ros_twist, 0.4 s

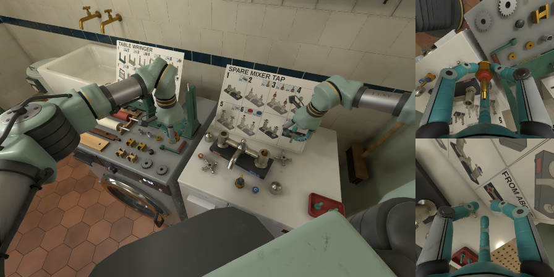R 415 -538 959, 22 -4 -97, -39 -92 -5, 26, tips 0 -21 146, 18 10 146, -18 11 147. L 543 -81 1005, 0 0 -100, 70 71 0, 24, tips 0 20 147, 18 -10 146, -17 -10 147. Base. Head -22 49. Camera 98 -33 1483, 61 -25 -75, -38 -93 0

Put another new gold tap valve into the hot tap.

right_twist: {linear: {x: -0.054, y: -0.072, z: 0.054}, angular: {x: 0.04, y: -0.09, z: -0.24}}
right_gripper: {position: 0.026}
right_thumb: {thumb_x: 0.000, thumb_y: 0.000, thumb_z: 0.000}
right_index: {index_x: 0.000, index_y: 0.000, index_z: 0.000}
right_middle: {middle_x: 0.000, middle_y: 0.000, middle_z: 0.000}
left_twist: {linear: {x: 0.001, y: 0.000, z: -0.001}, angular: {x: 0.00, y: 0.00, z: 0.00}}
left_gripper: {position: 0.009}
left_thumb: {thumb_x: 0.000, thumb_y: 0.000, thumb_z: 0.000}
left_index: {index_x: 0.000, index_y: 0.000, index_z: 0.000}
left_middle: {middle_x: 0.000, middle_y: 0.000, middle_z: 0.000}
cmd_vel: {linear: {x: 0.000, y: 0.000}, angular: {z: 0.000}}
head: {pan: 0.00, tilt: 0.00}
